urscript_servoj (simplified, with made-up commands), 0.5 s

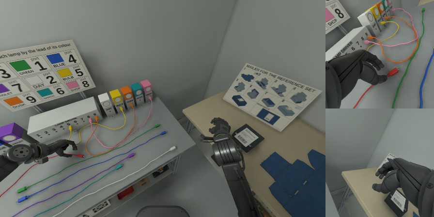R joints -12 15 -9 133 -23 -63 53, 465 -233 1016, 52 3 -86, 76 -48 44, 22, tips 13 22 105, 20 56 106, 5 57 105, -8 34 55, -18 32 50. L joints -28 66 6 90 100 -37 -28, 390 460 895, -4 -26 -97, -99 16 0, 21, tips 13 -22 105, 20 -56 106, 5 -56 105, -8 -34 55, -18 -33 50. Torso joints 845. Base. Head 0 48. Camera 131 2 1514, 67 0 -74, 0 -100 0
right: servoj([-0.2064, 0.2625, -0.1579, 2.3275, -0.3939, -1.1040, 0.9200])
right: rq_move(186)
right: set_thumb([0.013, 0.022, 0.105])
right: set_index([0.020, 0.056, 0.106])
right: set_middle([0.005, 0.057, 0.105])
right: set_ring([-0.008, 0.034, 0.055])
right: set_little([-0.018, 0.032, 0.050])
left: servoj([-0.4891, 1.1576, 0.1045, 1.5722, 1.7454, -0.6390, -0.4812])
left: rq_move(188)
left: set_thumb([0.013, -0.022, 0.105])
left: set_index([0.020, -0.056, 0.106])
left: set_middle([0.005, -0.056, 0.105])
left: set_ring([-0.008, -0.034, 0.055])
left: set_little([-0.018, -0.033, 0.050])
set_torso([0.845])
set_base([0.000, 0.000, 0.0000])
set_head([0.0007, 0.8375])

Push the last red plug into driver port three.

right: servoj([-0.2040, 0.2626, -0.1583, 2.3310, -0.3925, -1.1093, 0.9174])
left: servoj([-0.4406, 1.1157, -0.0141, 1.5791, 1.6676, -0.5523, -0.4274])
left: set_index([0.020, -0.056, 0.105])
left: set_middle([0.006, -0.057, 0.105])
left: set_little([-0.018, -0.033, 0.049])
set_torso([0.844])
set_base([0.000, 0.000, -0.0001])
